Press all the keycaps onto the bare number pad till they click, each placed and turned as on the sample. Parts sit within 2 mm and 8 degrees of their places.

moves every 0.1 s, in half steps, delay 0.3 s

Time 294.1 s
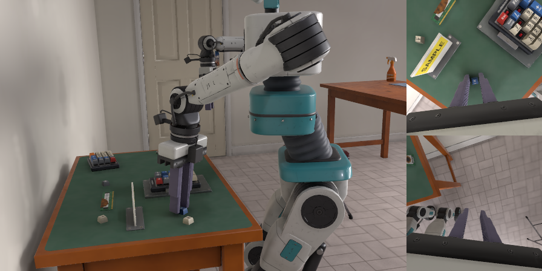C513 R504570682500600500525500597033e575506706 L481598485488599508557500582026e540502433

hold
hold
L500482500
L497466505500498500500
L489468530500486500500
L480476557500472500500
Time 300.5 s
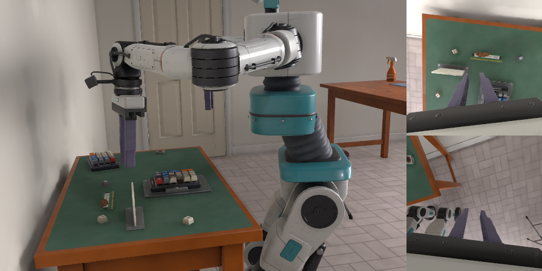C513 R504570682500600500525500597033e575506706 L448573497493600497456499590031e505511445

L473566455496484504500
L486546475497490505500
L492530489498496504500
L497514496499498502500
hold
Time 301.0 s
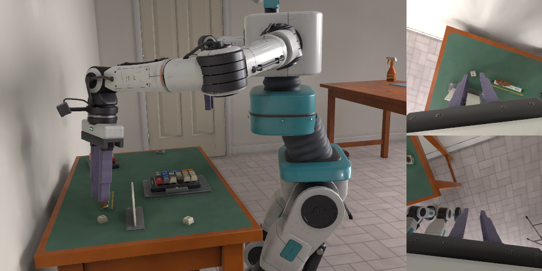C513 R504570682500600500525500597033e575506706 L436588476490599492439500579031e507514443

hold
hold
L501516498500500500495e497496501
L499530497
L499528497
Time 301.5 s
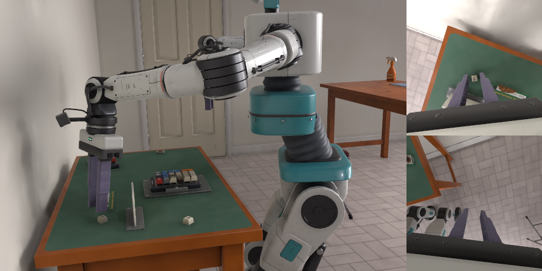C513 R504570682500600500525500597033e575506706 L435592475489599491437500578031e507515444

L501522498
L500514500
hold
L500502500
L500502500500500500488
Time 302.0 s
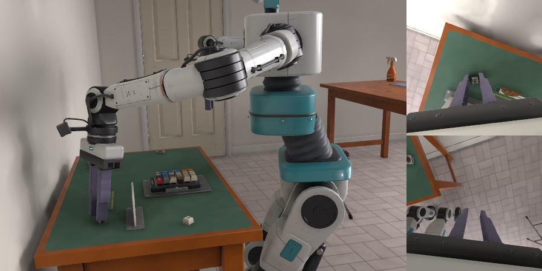C513 R504570682500600500525500597033e575506706 L435597474489599491437500578026e507515444

hold
hold
hold
hold
hold
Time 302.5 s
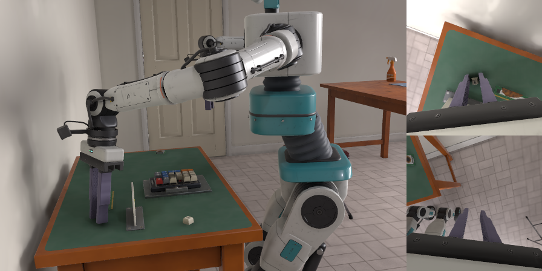C513 R504570682500600500525500597033e575506706 L435599474489599491437500578026e506516444

L500482500
L501464503500504500500
L508452511500530500500
L516448521500562500500
L523442530500584500500
L527436536500596500500
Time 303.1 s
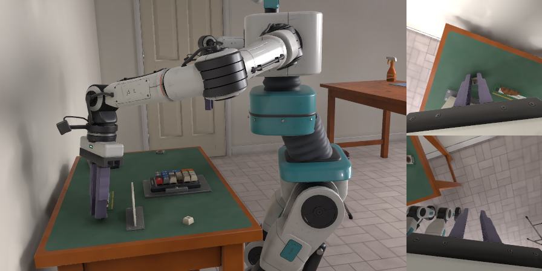C513 R504570682500600500525500597033e575506706 L435595475489599491438500579016e507515444

L529434537500600500500
L530436538498600499500
L536450545499600497500
L544470551501602498500
L550488556501602498500
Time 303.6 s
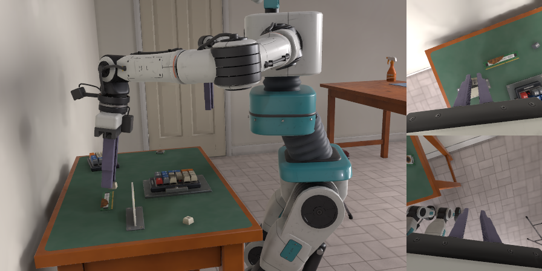C513 R504570682500600500525500597033e575506706 L441578482485599502511500599016e514510439

L555502559500600500500e498494499
L557516560500600500500
L555524559500600500500
L554530556501602498500
L554530554501602498500
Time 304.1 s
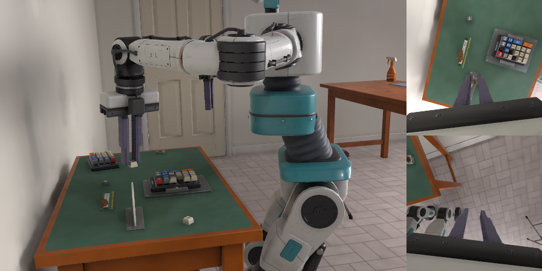C513 R504570682500600500525500597033e575506706 L454571497493599513588500548016e515508439

L555530555500600500500
L554530554500600500500
L552530553501600498500e455516527
L550528552501598498500e451512531
L540526540500584500500
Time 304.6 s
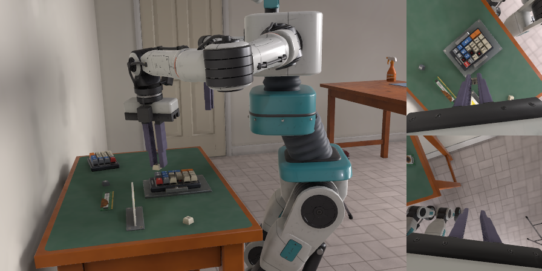C513 R504570682500600500525500597033e575506706 L468578510505599513594500465016e509512442

L529524528500564500500
L517518515502542501500
L508512506502524501500
L504506502500510500500
hold
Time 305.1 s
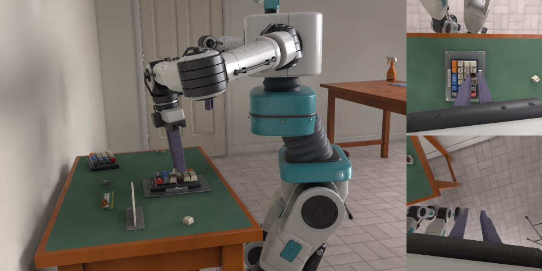C513 R504570682500600500525500597033e575506706 L481586523514599504529499404016e497516450

hold
L500504500
L500508500
L502510501
L502508501500502500500
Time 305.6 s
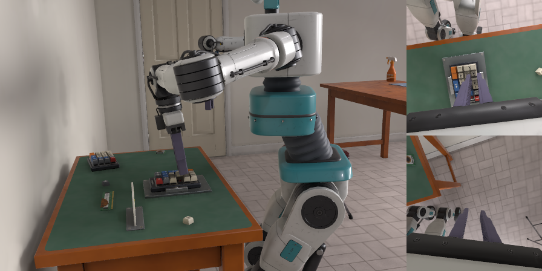C513 R504570682500600500525500597033e575506706 L482588524514599502518500402016e496517451

L500506500
L500504500500500500506
L500502500
hold
hold
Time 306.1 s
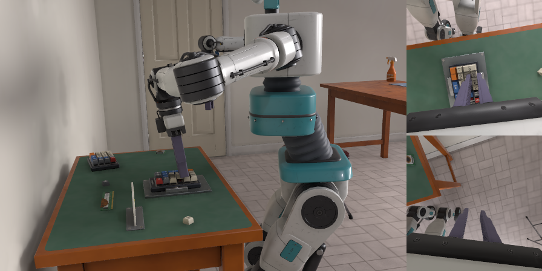C513 R504570682500600500525500597033e575506706 L483590524514599502517500401016e496518452

L498498499501500503500
L489494499496500516500
L483490498495500529500
L487492498496500521500
hold
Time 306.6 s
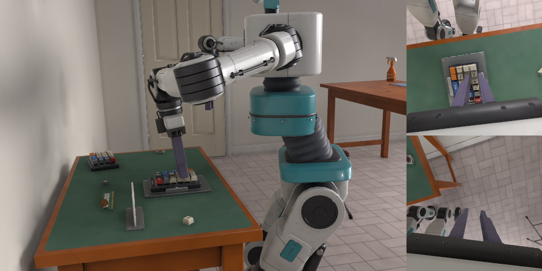C513 R504570682500600500525500597033e575506706 L482590524514599503517500402022e497518451

hold
L500500500500500500478
hold
hold
hold
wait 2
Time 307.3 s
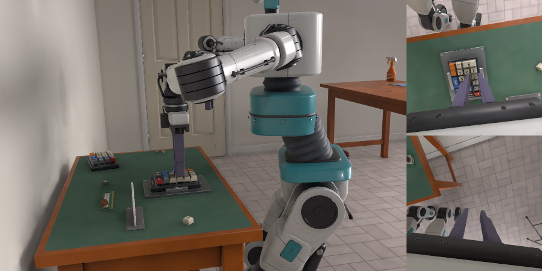C513 R504570682500600500525500597033e575506706 L480589524500600500518500402022e497517451

hold
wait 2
L500504500
L500510500
L500516500
L500518500
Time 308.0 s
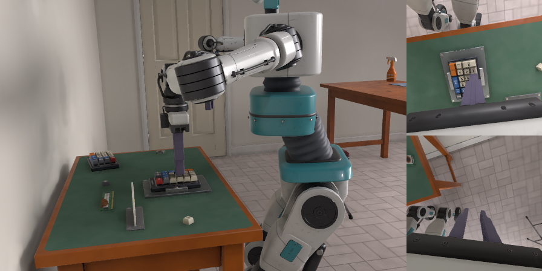C513 R504570682500600500525500597033e575506706 L480589524500600500518500402000e497517451

L500518500
L501522498
L501524498
L501526498
hold
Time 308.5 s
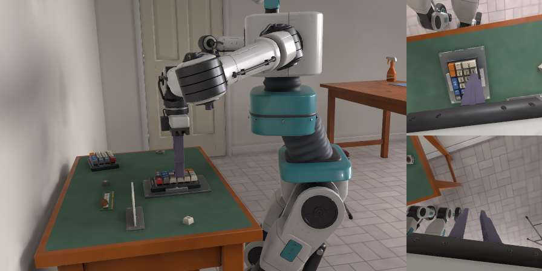C513 R504570682500600500525500597033e575506706 L480591524500600500517500402000e497518451

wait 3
L501504498
L502486496501496498531
L504476479501470498500
L507476459501442498500
L510486440502424496500
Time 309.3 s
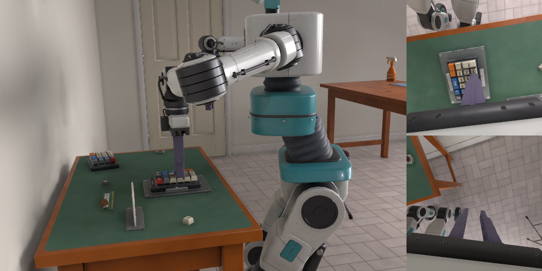C513 R504570682500600500525500597033e575506706 L480591524500600500517500402000e497518451

L509494428503412495500
L509496424504408496500
L510496422504408496500
L510500422504408496500
L509504424505408498500
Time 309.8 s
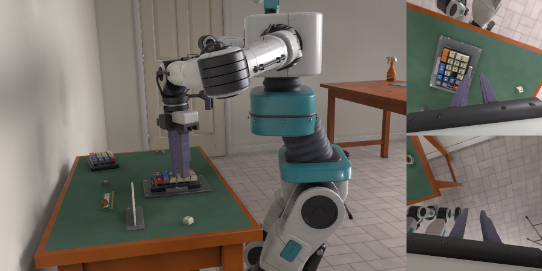C513 R504570682500600500525500597033e575506706 L481586514502600502560500420028e510514441

L507508423504410500500
L507512423504410500500
L507514423506408501500e584470497
L506514425505410503500e577476503
L505514437503424504500
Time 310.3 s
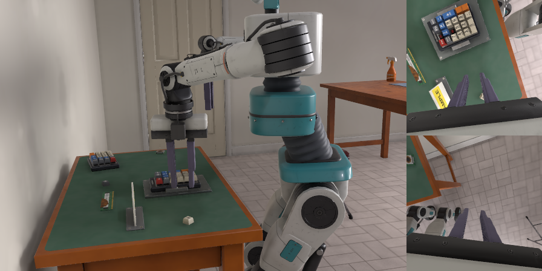C513 R504570682500600500525500597033e575506706 L484587491499600509600500504031e537504433

L505516455502442501500
L501512476502462501500
L499510488502478501500
L500506496499490502500
hold
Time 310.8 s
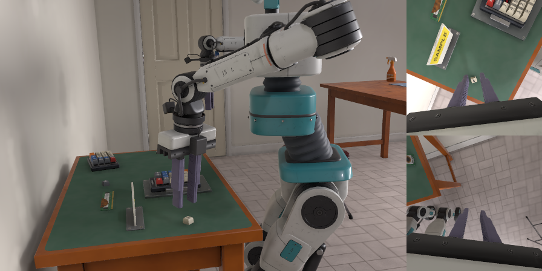C513 R504570682500600500525500597033e575506706 L485590473490599510570500571031e554497433

L500500500500500500500
hold
hold
L498514504500504500495
L498528504500506500500
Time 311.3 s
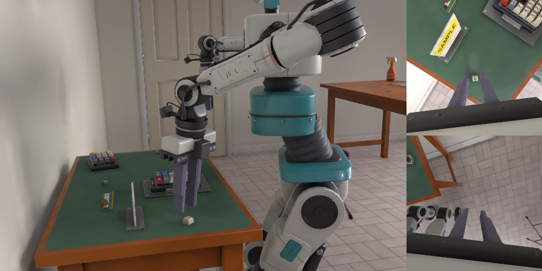C513 R504570682500600500525500597033e575506706 L485592471488599509562500578031e555496433

L499530502
L500524500
L500514500
L500506500
L500502500
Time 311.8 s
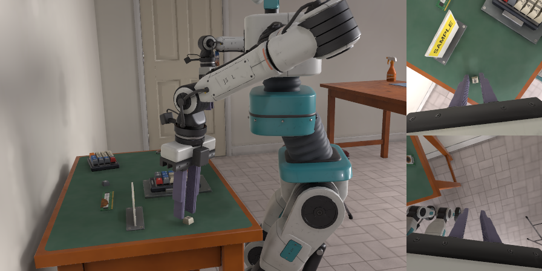C513 R504570682500600500525500597033e575506706 L485596472489599510564500577028e552497433

hold
L500500500500500500488
hold
hold
hold
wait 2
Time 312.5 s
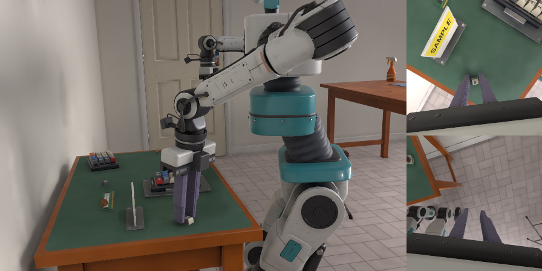C513 R504570682500600500525500597033e575506706 L485598472489599510564500576026e551498433

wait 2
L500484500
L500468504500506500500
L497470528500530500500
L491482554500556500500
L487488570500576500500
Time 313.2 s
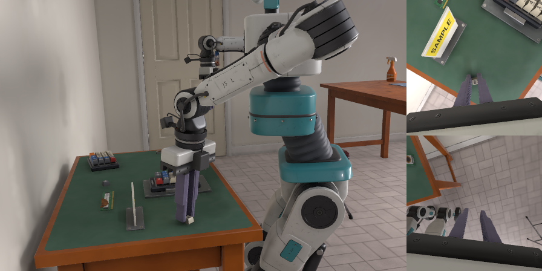C513 R504570682500600500525500597033e575506706 L485597472489599510564500577016e552497433

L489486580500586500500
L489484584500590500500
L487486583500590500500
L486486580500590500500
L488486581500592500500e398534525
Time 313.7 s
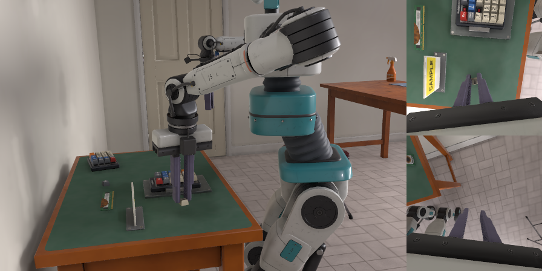C513 R504570682500600500525500597033e575506706 L483592484494599514592500540016e542501433

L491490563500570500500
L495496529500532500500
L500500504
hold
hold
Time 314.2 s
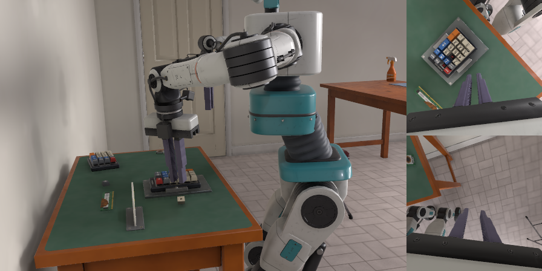C513 R504570682500600500525500597033e575505706 L480587507507599512588500453014e518510438

L504506491500500500517
L510512480
L515516474
L515518474
L508514484
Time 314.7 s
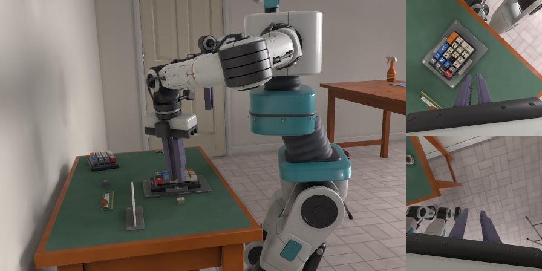C513 R504570682500600500525500597033e575506706 L480588507507599512587500451014e518510438

L504510493
L502506496
hold
hold
hold
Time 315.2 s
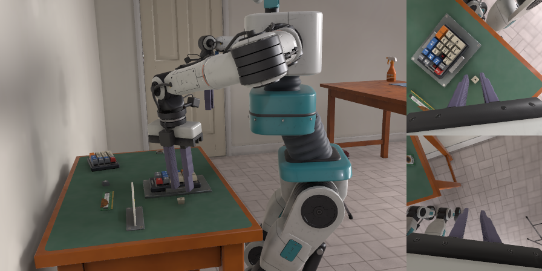C513 R504570682500600500525500597033e575506706 L483592502507599513587500451031e523509436

L501500494514478494497
L501500485530454488497
L501500480537446489500
L498498481538446492500
L494498481538446496500
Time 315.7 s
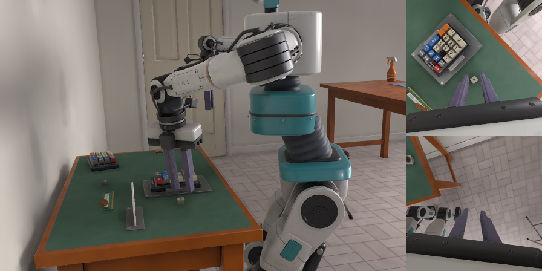C513 R504570682500600500525500597033e575506706 L483592502509598517590500456031e526508435

L492498480536448500500
L494498486522468500500
hold
L499500502500498500500
hold
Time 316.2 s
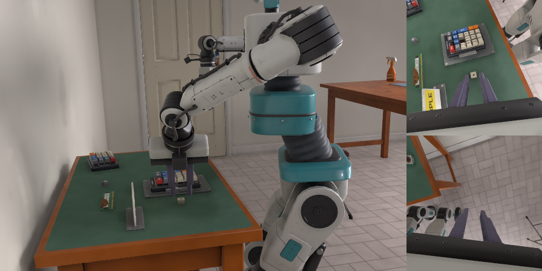C513 R504570682500600500525500597033e575506706 L482592496497585552600500506028e545500433

hold
L500514509
L498526517
L497528519
L499524515
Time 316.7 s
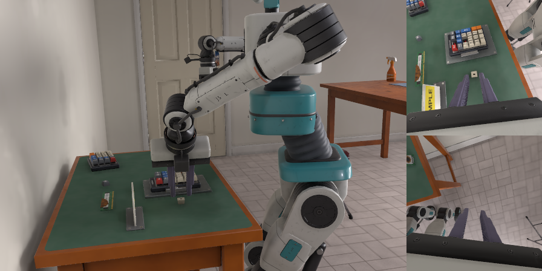C513 R504570682500600500525500597033e575506706 L482592496494584554599500511028e546499433

L500516509
L499508506
L499504502
hold
hold
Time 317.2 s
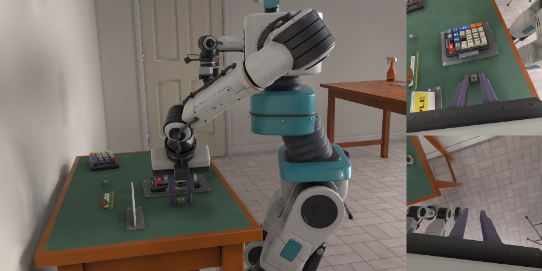C513 R504570682500600500525500597033e575506706 L482598500494584554599500511028e541501433

L500500500500500500488
hold
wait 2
L500498500497500501500
L501498503485502499500
L501496503470502496500
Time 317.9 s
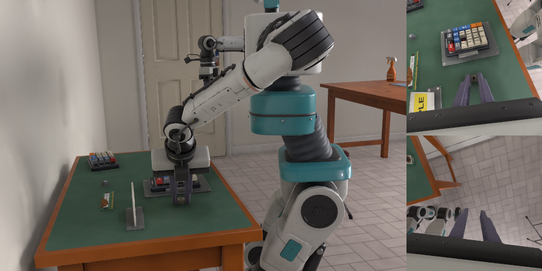C513 R504570682500600500525500597033e575506706 L482598500494584554599500511018e541502433

L500498504462500495500
L498498504462498495500
L499500502462498495500
L499500502462500496500
L498500504462500496500
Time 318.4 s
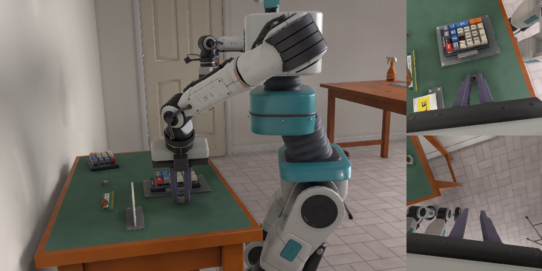C513 R504570682500600500525500597033e575506706 L482598501496593538600500510017e537503433

L498500504462500495500
L499500502462500495500e413534535
L501500503462500496500
L499500502462500496500
L499500502462500495500
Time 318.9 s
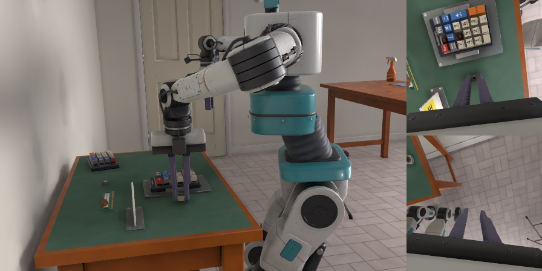C513 R504570682500600500525500597033e575506706 L481598501500600503599500510017e520512437

L499500502462500495500
L501502503462500496500
L502504505462500496500e426516577
L500504504464500495507e430498577
L499500502477500497500
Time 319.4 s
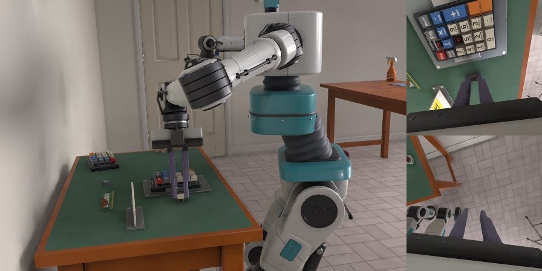C513 R504570682500600500525500597033e575505706 L481598502503595468599500510017e497521452

hold
hold
L500498500
L499492506e495490502
L498482513501500498509e487482512
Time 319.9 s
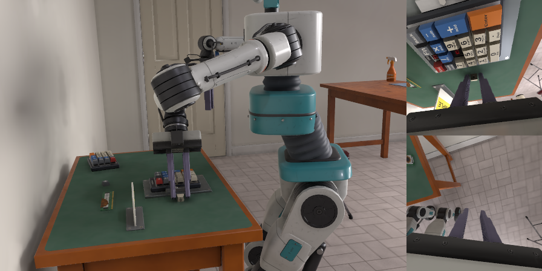C513 R504570682500600500525500597033e575505706 L481598503505584445599501510025e484524467

L497472519e482474518
L497468519502500501500e482462513
L499478511516500504500e504452482
L501492498530500504500e537458440
L502500492537500503500e562470417
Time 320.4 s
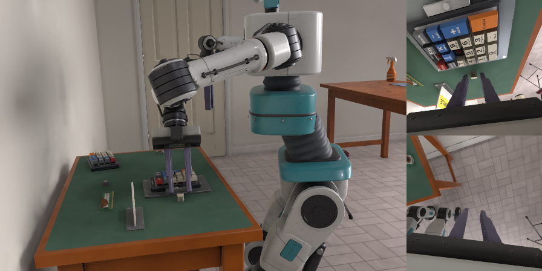C513 R504570682500600500525500597033e575505706 L481594505506584446599500510033e482520469

L502502492538500504500
L501498494538500504500
L499498493538500504500
L500498491538500505500
L502496492536500505500
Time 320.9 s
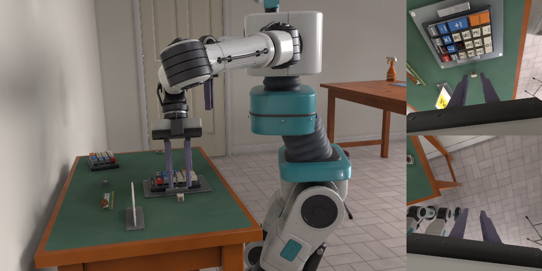C513 R504570682500600500525500597033e575506706 L481592505503594466599500510033e492511454

L500496496521500502500
L498500499506500501500
hold
hold
hold
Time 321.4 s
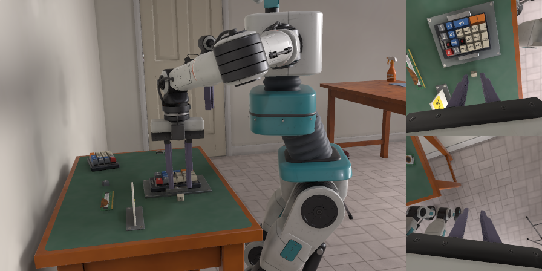C513 R504570682500600500525500597033e575506706 L481591503500600500599500510033e516508439

hold
L502504510517500502497
L500506518530500502500
L499504511523500503500
hold
